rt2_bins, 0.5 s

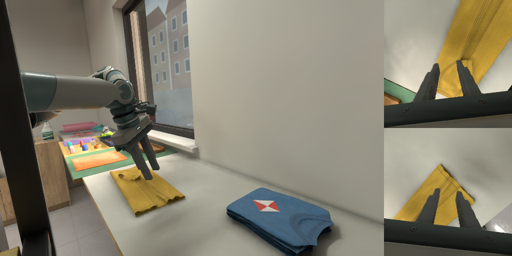R 649 -306 122, 29 16 -95, -53 -80 -29, 36. L 615 -71 130, 17 14 -97, -59 -77 -22, 39. Base. Camera 657 -916 353, 21 96 -17, 97 -22 -6

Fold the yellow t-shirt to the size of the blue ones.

0 117 123 134 108 141 169 176 157 114 135 109 149 166 171 128 128 128
